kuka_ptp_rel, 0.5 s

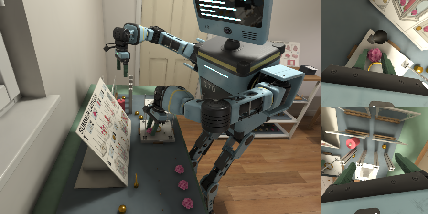R joints 135 63 -107 96 -78 95 -149, 482 -400 1093, 1 0 -100, 0 -100 0, 110. L joints 105 8 -100 97 69 -80 95, 459 -33 910, 27 0 -96, 3 -100 0, 38. Torso joints 462. Base. Camera 827 648 1514, -45 -73 -51, -88 47 8

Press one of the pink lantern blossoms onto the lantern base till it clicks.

R: PTP_REL {A1 0.12, A2 -0.01, A3 0.06, A4 -0.01, A5 0.03, A6 0.10, A7 0.01}
L: PTP_REL {A1 -0.06, A2 -0.02, A3 0.12, A4 -0.18, A5 -0.10, A6 -0.05, A7 -0.17}
L: GRIP(25.2)
